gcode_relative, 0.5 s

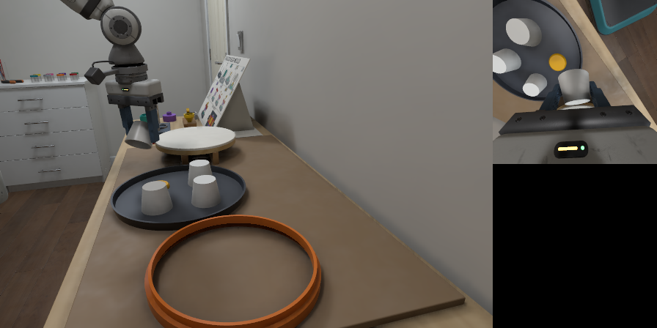R 519 190 127, 1 6 -100, -94 34 1, 55. Camera 787 -482 316, -5 93 -36, 100 4 -3

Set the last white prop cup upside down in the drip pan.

G91 G1 X16.0 Y-16.6 Z-2.1 A13.9 B-4.2 C-15.5 S52.8
